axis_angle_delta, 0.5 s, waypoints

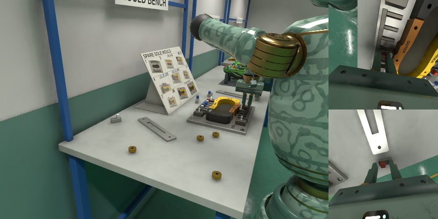R 538 -222 36, 0 0 -100, 44 -90 -1, 33. L 371 19 52, 1 0 -100, 76 65 0, 12. Base. Camera -360 749 409, 85 -37 -37, -39 -92 3

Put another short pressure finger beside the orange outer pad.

right position: 0.0 0.0 -0.3; rotation: -0.09 -0.73 -0.67 0.4
left position: -0.1 0.0 -0.5; rotation: 0.00 -0.19 -0.98 0.1; gripper: 0.0
base: 0.0 0.0 0.0
